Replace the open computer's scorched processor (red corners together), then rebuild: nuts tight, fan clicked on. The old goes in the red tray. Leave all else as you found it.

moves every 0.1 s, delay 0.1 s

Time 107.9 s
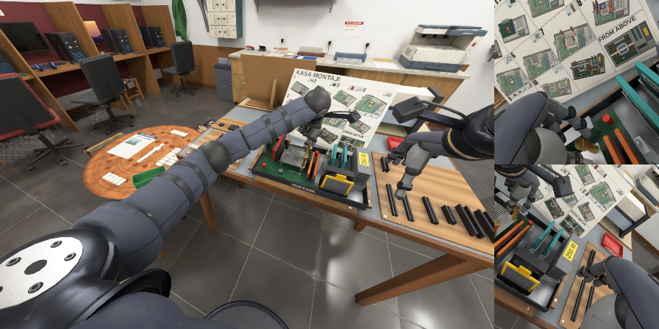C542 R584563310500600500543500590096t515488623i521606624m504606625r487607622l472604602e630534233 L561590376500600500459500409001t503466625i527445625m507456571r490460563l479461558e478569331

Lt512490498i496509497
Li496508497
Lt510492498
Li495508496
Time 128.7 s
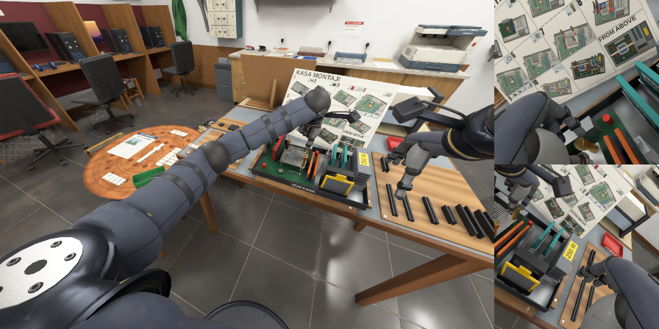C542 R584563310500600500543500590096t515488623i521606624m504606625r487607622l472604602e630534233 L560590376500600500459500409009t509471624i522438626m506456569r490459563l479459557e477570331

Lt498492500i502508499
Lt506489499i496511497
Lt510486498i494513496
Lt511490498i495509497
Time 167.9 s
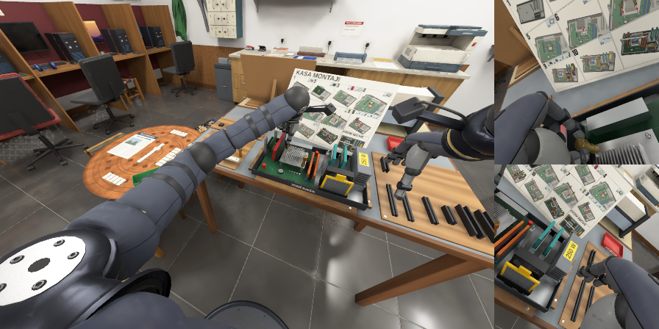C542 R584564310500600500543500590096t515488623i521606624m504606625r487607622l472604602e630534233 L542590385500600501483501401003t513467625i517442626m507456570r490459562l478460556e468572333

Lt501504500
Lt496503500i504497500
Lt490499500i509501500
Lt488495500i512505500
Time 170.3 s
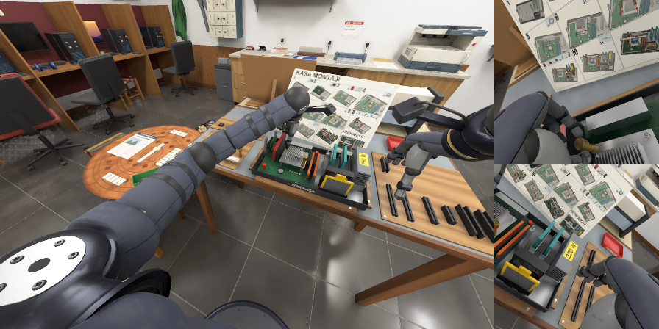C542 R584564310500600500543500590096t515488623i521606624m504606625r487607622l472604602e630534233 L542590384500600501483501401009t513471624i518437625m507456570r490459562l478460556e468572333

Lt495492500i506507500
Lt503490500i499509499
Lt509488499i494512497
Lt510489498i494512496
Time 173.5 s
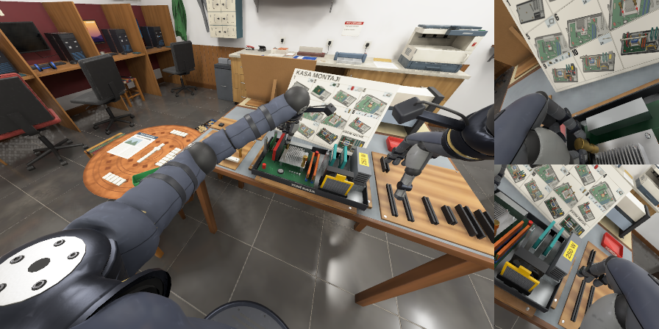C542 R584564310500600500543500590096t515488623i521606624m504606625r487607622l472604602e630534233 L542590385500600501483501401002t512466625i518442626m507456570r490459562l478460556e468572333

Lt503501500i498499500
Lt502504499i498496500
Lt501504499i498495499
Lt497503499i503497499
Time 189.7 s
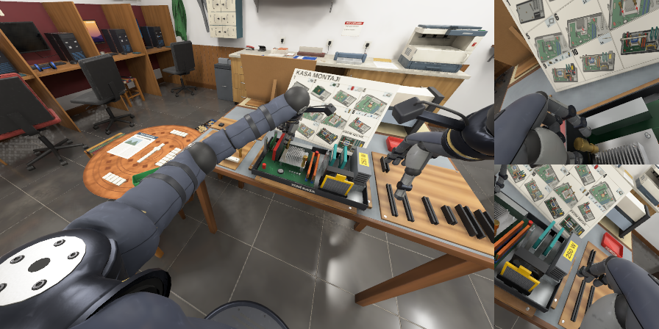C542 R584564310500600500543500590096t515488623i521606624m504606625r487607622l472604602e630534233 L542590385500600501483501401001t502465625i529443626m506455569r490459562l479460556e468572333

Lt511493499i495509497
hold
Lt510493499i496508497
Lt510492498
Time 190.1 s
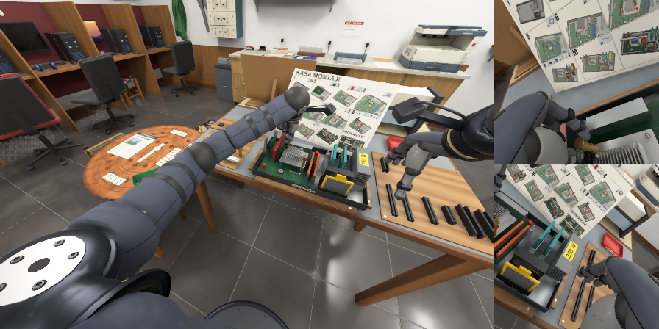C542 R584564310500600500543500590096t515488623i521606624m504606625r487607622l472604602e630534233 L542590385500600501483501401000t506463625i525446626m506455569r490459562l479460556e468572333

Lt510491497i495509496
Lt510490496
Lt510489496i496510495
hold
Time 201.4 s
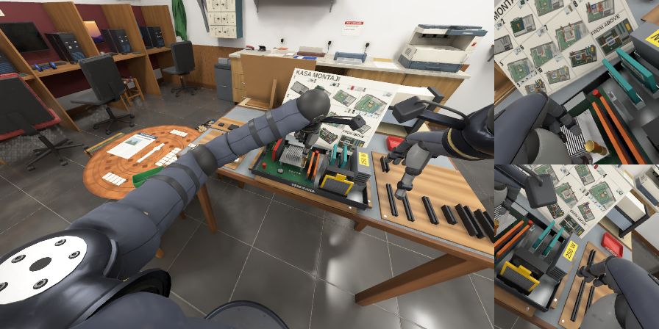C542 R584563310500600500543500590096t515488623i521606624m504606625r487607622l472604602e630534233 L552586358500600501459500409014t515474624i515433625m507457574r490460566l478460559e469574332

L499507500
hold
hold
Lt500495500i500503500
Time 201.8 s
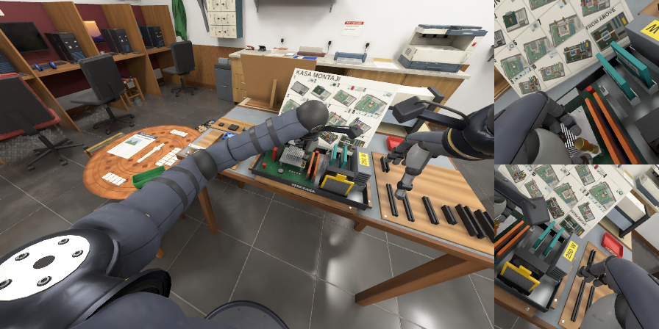C542 R584563310500600500543500590096t515488623i521606624m504606625r487607622l472604602e630534233 L552590358500600501459501409014t515474624i515433625m507457574r490460566l478460559e469577331

Li500504500
Lt500495500
Lt500495500i500504500
Lt500496500i500504500
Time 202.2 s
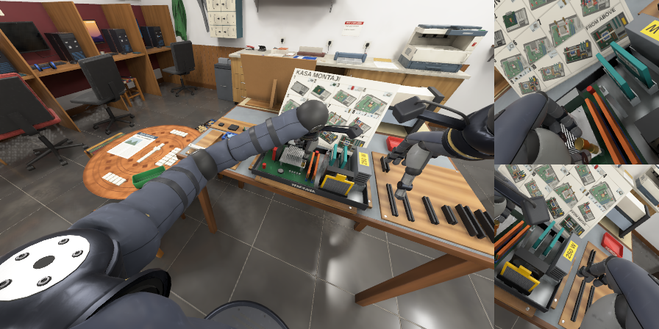C542 R584563310500600500543500590096t515488623i521606624m504606625r487607622l472604602e630534233 L552590358500600500459501409007t515469624i515436625m507457574r490460566l478460559e469577331

Lt500495500i500504500
Lt500500499i500504500
Lt500497499i500502499
Lt501493498i501506498m500500499r500500499
Lt501488497i501509497m500500497r500500497l501500497
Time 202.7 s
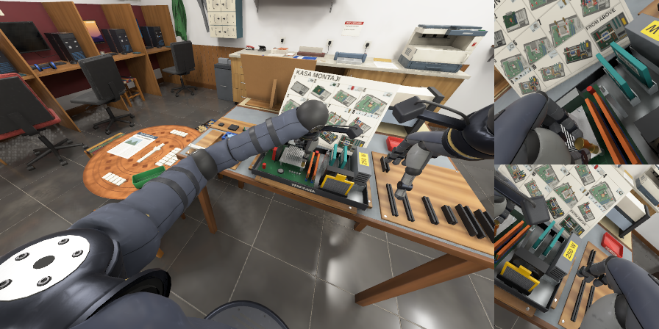C542 R584563310500600500543500590096t515488623i521606624m504606625r487607622l472604602e630534233 L552590358500600500459501409004t515468624i515439625m507457574r490460566l478460559e469576331

Lt501487496i501510497
Li502510497m500500497r500500497
Lm500500497r500500497l501499498
Lm500500497l500499498
Lm500500497r500500497l500500498
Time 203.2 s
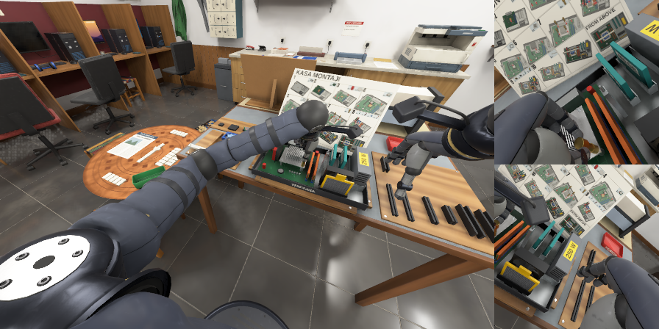C542 R584563310500600500543500590096t515488623i521606624m504606625r487607622l472604602e630534233 L552590358500600500459501409002t515466624i516440625m507456570r490460562l479460556e469577331

Lm500500497r500500497l500500498
hold
Lm500500497r500499497l500499498
hold
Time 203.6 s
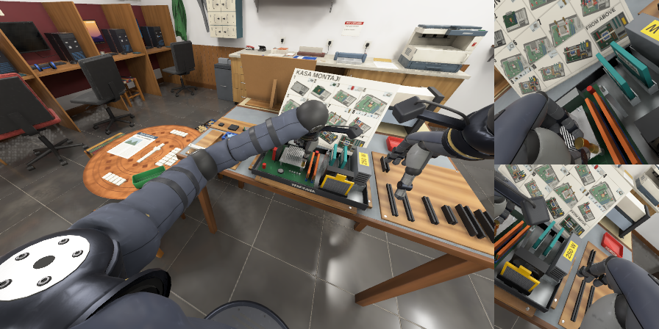C542 R584563310500600500543500590096t515488623i521606624m504606625r487607622l472604602e630534233 L552590358500600501459501409002t515466624i516440625m507456566r490460558l479459553e469577331

hold
Lm500499498r499499499l500499499
hold
hold
Lr500498499
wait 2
Lt501494498i501506498m500500501r500501501l500500501
Lt500504500i500496500m500500502r500502502l500501502
Lt498504500i501495500m500500503r500502503
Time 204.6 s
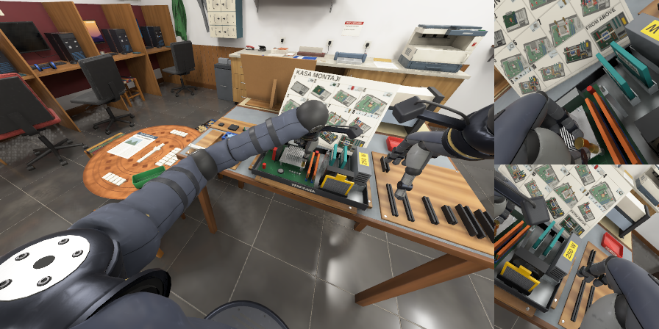C542 R584563310500600500543500590096t515488623i521606624m504606625r487607622l472604602e630534233 L552590358500600501459501409004t515466624i516440625m507455563r490457556l478458552e469577331

L500500500t494503500i505497500m500500503r500501503l501501502
Lt490498500i510501500l501500502
Lt489495500i511505500m500500502r500500502
Lt492493500i507506500
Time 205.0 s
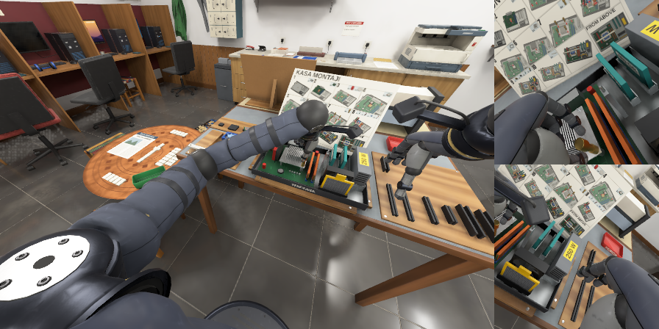C542 R584563310500600500543500590096t515488623i521606624m504606625r487607622l472604602e630534233 L552590358500600501459501409007t508469624i524437625m507455567r490459560l478459554e469577331

Lt500492500i501508499m500500502r500500501l500500501
Lt507489499i496511498r500500501
Lt511488498i494512496
Lt511492499i495507498r500500501
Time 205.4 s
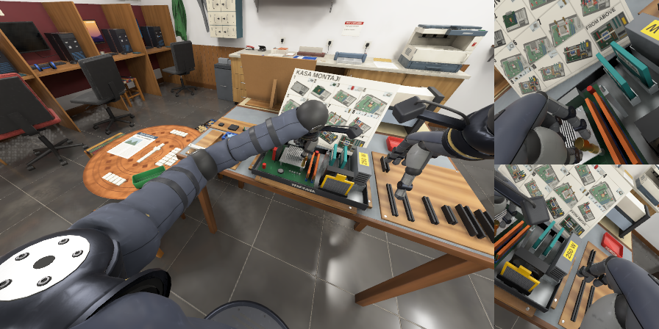C542 R584563310500600500543500590096t515488623i521606624m504606625r487607622l472604602e630534233 L552590358500600500459501409000t505462625i526446625m507455569r490459561l478459555e469577331

Li496507497l500500501
Lt511493498i496507497m500500501
Lt511491497
Lt512490496i496508496
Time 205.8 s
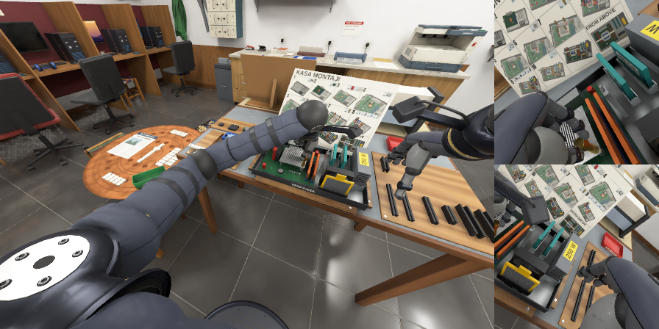C542 R584563310500600500543500590096t515488623i521606624m504606625r487607622l472604602e630534233 L552590358500600500459501409000t507463625i524444625m507455569r490459562l478459556e469577331

Li495509496
Lt511488496
Lt510487496
Li499511496
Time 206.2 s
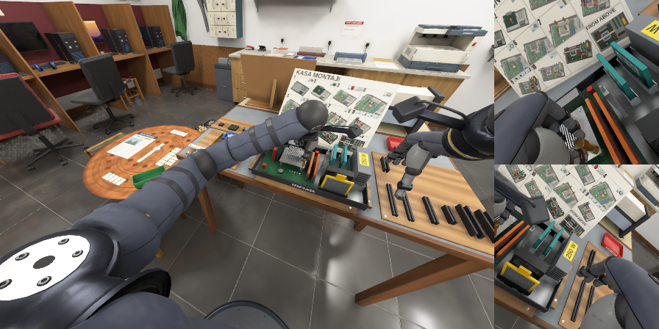C542 R584563310500600500543500590096t515488623i521606624m504606625r487607622l472604602e630534233 L552590358500600501459501409002t512466625i518442625m507455570r490459562l478459556e469577331

Lt504500500i498498500r500500501
Lt503503499i498495500
Lt502504499i500495500
Lt497503500i503497500
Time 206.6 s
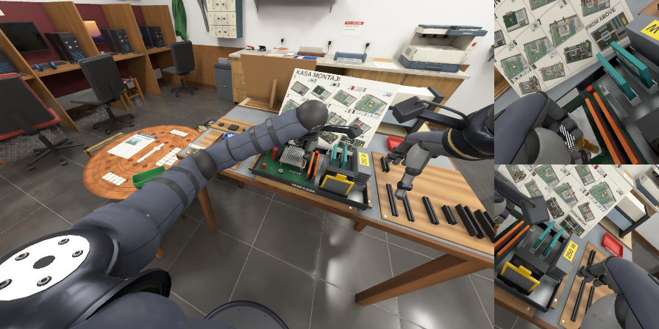C542 R584563310500600500543500590096t515488623i521606624m504606625r487607622l472604602e630534233 L552590358500600500459501409006t516468625i515438625m507455570r490459563l478459556e469577331

Lt491500500i508500500
Lt487496500i511504500
Lt489493500i511506500
Lt496492499i505507499
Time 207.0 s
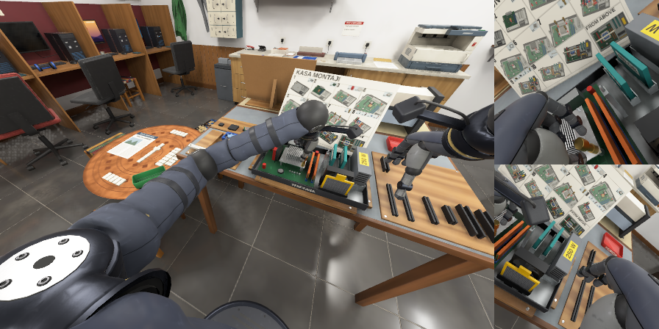C542 R584563310500600500543500590096t515488623i521606624m504606625r487607622l472604602e630534233 L552590358500600500459501409006t506468624i525438626m507455570r490459563l478459556e469577331

Lt504490499i498510498
Lt510488498i494512496
Lt512492499
Li496507498
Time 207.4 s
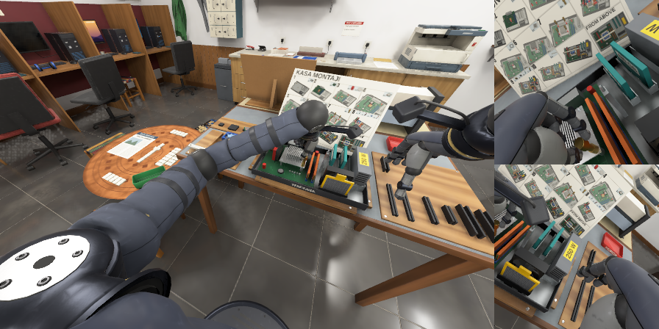C542 R584563310500600500543500590096t515488623i521606624m504606625r487607622l472604602e630534233 L552590358500600500459501409000t505461624i526446624m507455570r490459563l478459556e469577331

Li496507497
Lt510492498i495507497
Lt511491497i495508496
Lt511490496
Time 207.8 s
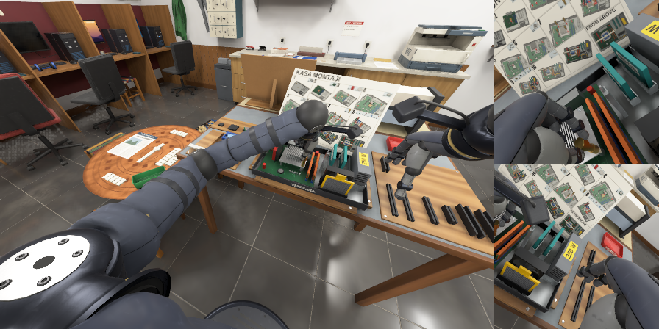C542 R584563310500600500543500590096t515488623i521606624m504606625r487607622l472604602e630534233 L552590358500600500459501409000t507464625i523444625m507455570r490459563l478459556e469577331

Lt511489496i496509496
Lt510487496i497510496
Lt509487496i498511496
Lt504500500i498499500
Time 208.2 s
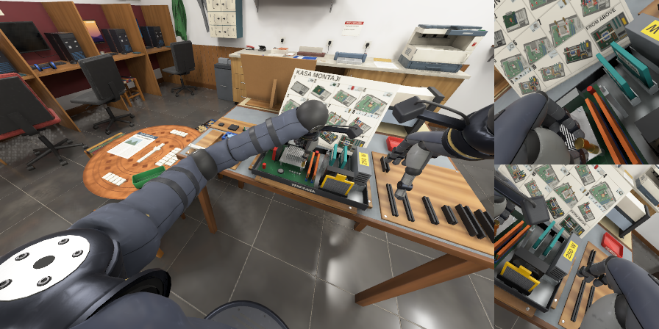C542 R584563310500600500543500590096t515488623i521606624m504606625r487607622l472604602e630534233 L552590358500600501459501409003t513466625i517441625m507455570r490459563l478459556e469577331

Lt503502500i499496500
Lt503504500i499495500
Lt500503499i502496499
Lt494501499i506499500
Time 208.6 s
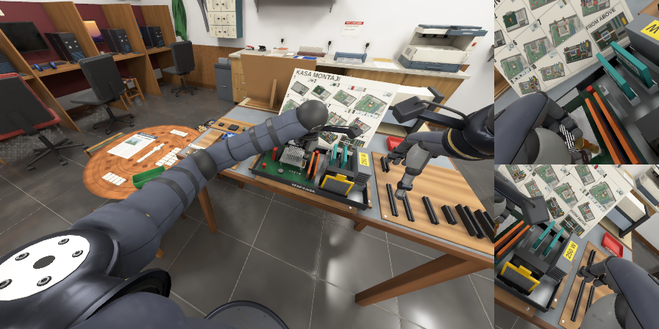C542 R584563310500600500543500590096t515488623i521606624m504606625r487607622l472604602e630534233 L552590358500600500459501409008t516469625i516437625m507455570r490459563l478459556e469577331

Lt488497500i510502500
Lt487494500i511506500
Lt493493500i507507500
Lt501491499i500509499
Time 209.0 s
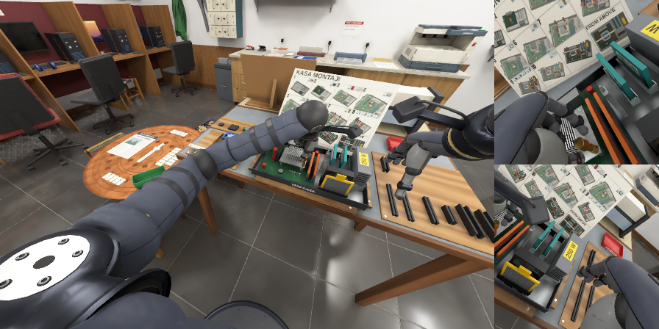C542 R584563310500600500543500590096t515488623i521606624m504606625r487607622l472604602e630534233 L552590358500600500459501409004t504467625i527440625m507455570r490459563l478459556e469577331

Lt508489498i495511497
Lt510488498i494512496
Lt511493499i496507497
hold
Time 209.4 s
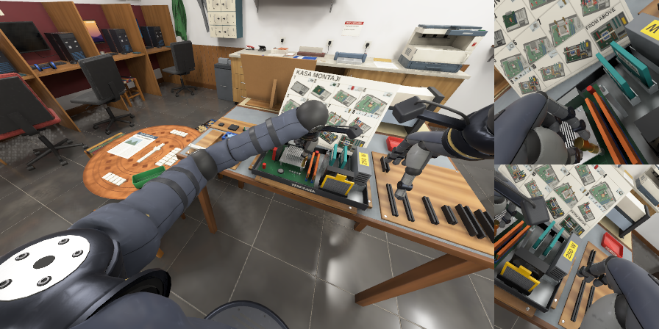C542 R584563310500600500543500590096t515488623i521606624m504606625r487607622l472604602e630534233 L552590358500600500459501409000t505462624i525446625m507455570r490459563l478459556e469577331

Lt511492498i496507497
Lt511491497i496508496
Lt511490497i495508496
Lt511489496
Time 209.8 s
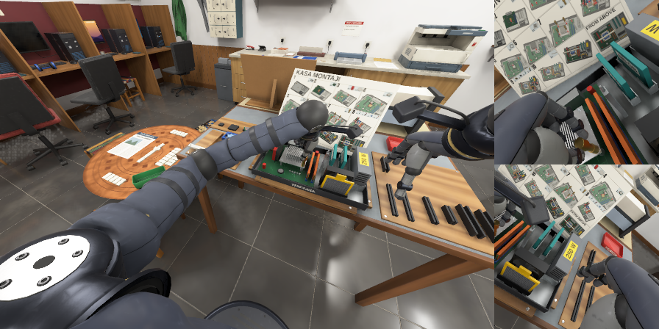C542 R584563310500600500543500590096t515488623i521606624m504606625r487607622l472604602e630534233 L552590358500600500459501409000t508464624i523443625m507455570r490459563l478459556e469577331

Lt511488496i496510496
hold
hold
Lt503501499i498498500
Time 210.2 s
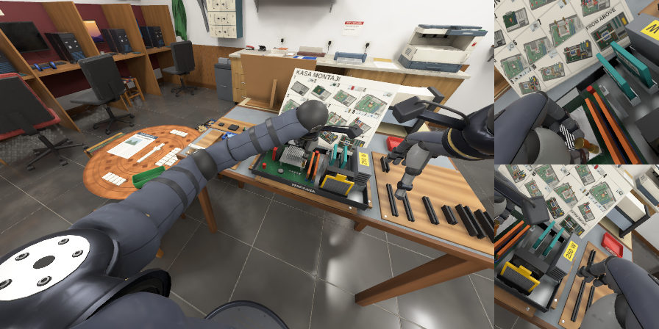C542 R584563310500600500543500590096t515488623i521606624m504606625r487607622l472604602e630534233 L552590358500600500459501409003t514466625i517441625m507455570r490459563l478459556e469577331

Lt502504499i498495500
Li500495500
Lt496502500i504497500
Lt490499500i509501500
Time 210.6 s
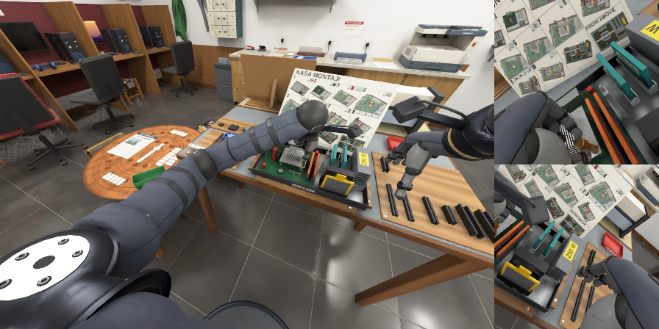C542 R584563310500600500543500590096t515488623i521606624m504606625r487607622l472604602e630534233 L552590358500600500459501409008t516470624i516437625m507455570r490459563l478459556e469577331

Lt487495500i512504500
Lt490493500i509506500
Lt498492500i503507499
Lt506489499i497510498
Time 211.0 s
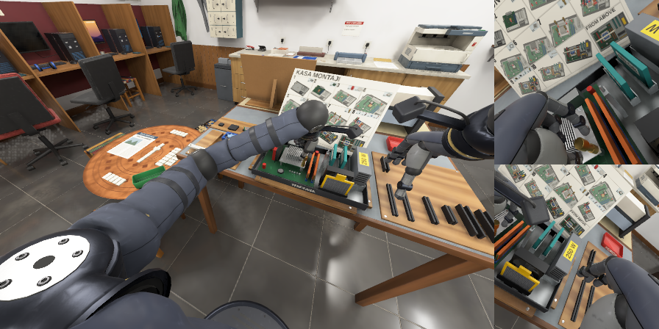C542 R584563310500600500543500590096t515488623i521606624m504606625r487607622l472604602e630534233 L552590358500600500459501409002t502465624i528441625m507455570r490459563l478459556e469577331

Lt510488498i494513496
Lt511492499i495508498
Lt511493499
Li496507497
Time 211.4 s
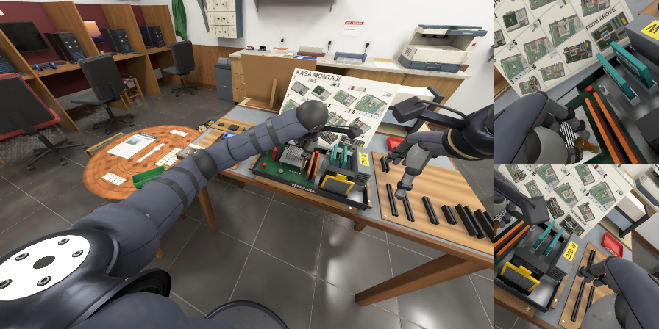C542 R584563310500600500543500590096t515488623i521606624m504606625r487607622l472604602e630534233 L552590358500600500459501409000t505462624i525445625m507455570r490459563l478459556e469577331

Lt511492497
Lt511490497i496508496
Lt511489496i496509496
Lt511488496i496509496
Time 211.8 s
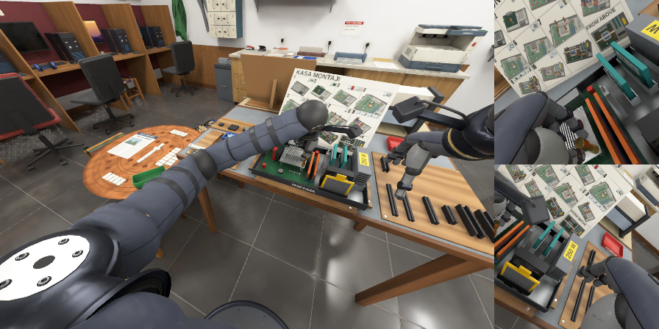C542 R584563310500600500543500590096t515488623i521606624m504606625r487607622l472604602e630534233 L552590358500600501459501409000t508464625i522443625m507455570r490459563l478459556e469577331

Li497510496
Lt510487496i498511496
Lt505500500i498499500
Lt503503500i498496500
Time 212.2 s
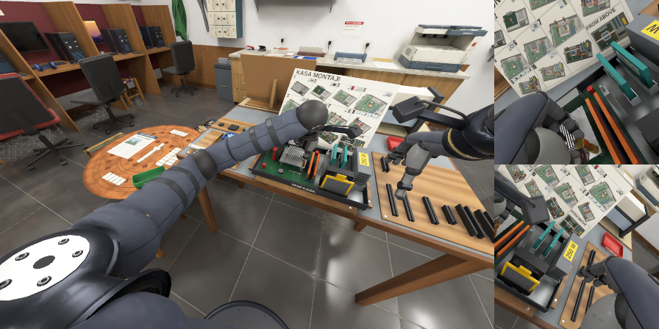C542 R584563310500600500543500590096t515488623i521606624m504606625r487607622l472604602e630534233 L552590358500600501459501409003t514466625i516441625m507455570r490459563l478459556e469577331

Lt502504499i499495500
Lt498503499i502496499
Lt492500500i507499500
Lt488496500i512503500
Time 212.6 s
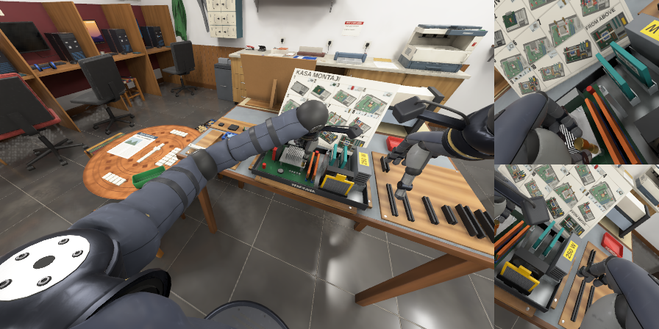C542 R584563310500600500543500590096t515488623i521606624m504606625r487607622l472604602e630534233 L552590358500600500459501409009t515470624i517436625m507455570r490459563l478459556e469577331

Lt488494500i511506500
Lt495493500i506507500
Lt503491499i499509498
Lt509488498i494512497
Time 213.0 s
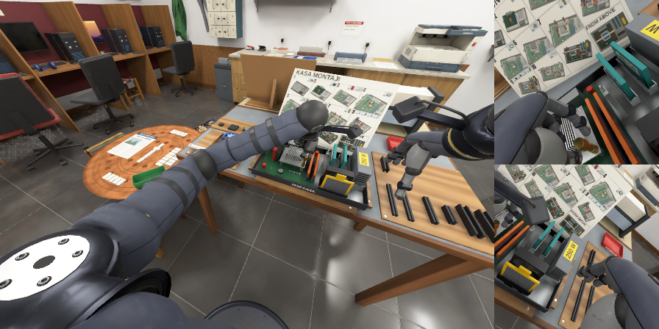C542 R584563310500600500543500590096t515488623i521606624m504606625r487607622l472604602e630534233 L552590358500600500459501409000t503464625i529442625m507455570r490459563l478459556e469577331

Lt510488498i494512496
Lt511493499i496507498
Li496507497
Lt511492498i496507497
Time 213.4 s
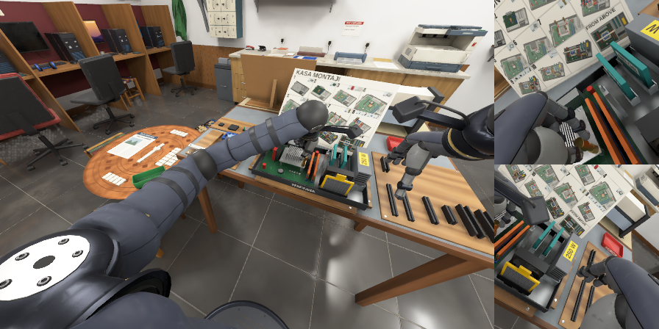C542 R584563310500600500543500590096t515488623i521606624m504606625r487607622l472604602e630534233 L552590358500600501459501409000t506462625i525446625m507455570r490459563l478459556e469577331

Lt511491497i496507496
Lt511490496i496508496
Lt511489496i496509496
Lt510488496i496510496
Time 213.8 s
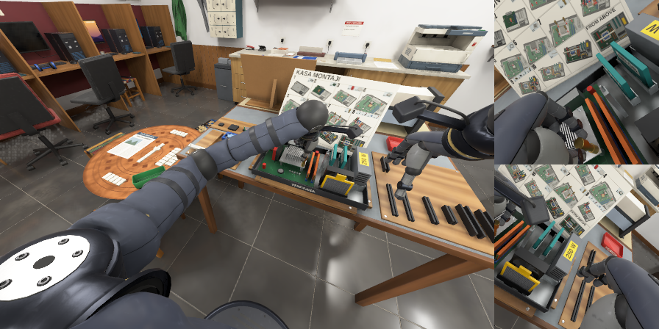C542 R584563310500600500543500590096t515488623i521606624m504606625r487607622l472604602e630534233 L552590358500600500459501409001t510465625i521443625m507455570r490459563l478459556e469577331

Lt509487496
hold
Lt503502499i499497500
Lt502504499i499494500
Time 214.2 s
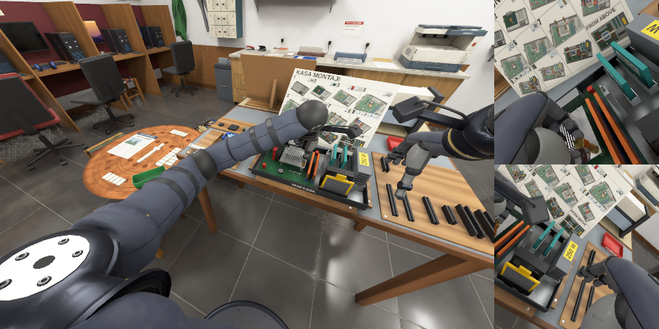C542 R584563310500600500543500590096t515488623i521606624m504606625r487607622l472604602e630534233 L552590358500600501459501409003t515466625i516441625m507455570r490459563l478459556e469577331

Lt500504499i501495500
Lt495502500i505497500
Lt489498500i510502500
Lt487494500i511505500
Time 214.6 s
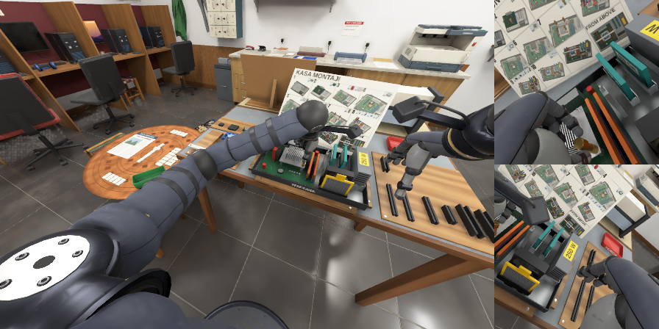C542 R584563310500600500543500590096t515488623i521606624m504606625r487607622l472604602e630534233 L552590358500600500459501409010t513470624i519436625m507455570r490459563l478459556e469577331

Lt491493500i508507500
Lt499491500i501508499
Lt507489499i496511497
Lt511488498i494512496
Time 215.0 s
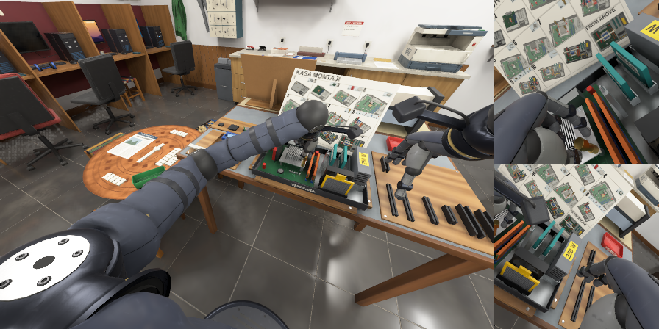C542 R584563310500600500543500590096t515488623i521606624m504606625r487607622l472604602e630534233 L552590358500600500459501409000t503462624i527444625m507455570r490459563l478459556e469577331

Lt511493499i495507498
Lt511493499
Lt510493498i496507497
Lt511491497
